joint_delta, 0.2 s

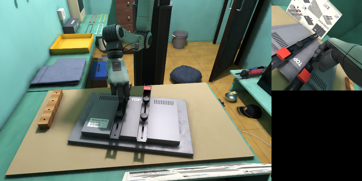R joints 13 6 114 19 -88 -27, 575 -31 107, -1 0 -100, 95 32 0, 17, tips 17 38 148, 31 74 149, 7 73 148, -13 49 72. Torso joints 684. Base. Camera 1128 142 595, -76 -16 -62, -20 98 -1

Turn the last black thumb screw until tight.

R449473532369541690485t505520494i498492498m500493498r500501497 B500500500
